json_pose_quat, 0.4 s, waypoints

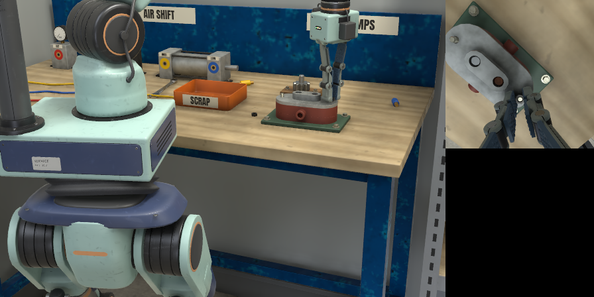R 367 -412 80, 1 0 -100, 68 -74 0, 12. Camera -1048 -367 487, 92 14 -36, 14 -99 -2
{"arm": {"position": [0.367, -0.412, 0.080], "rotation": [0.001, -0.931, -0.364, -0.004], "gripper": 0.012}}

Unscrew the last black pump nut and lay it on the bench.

{"arm": {"position": [0.367, -0.414, 0.080], "rotation": [-0.003, -0.667, -0.745, -0.004], "gripper": 0.000}}
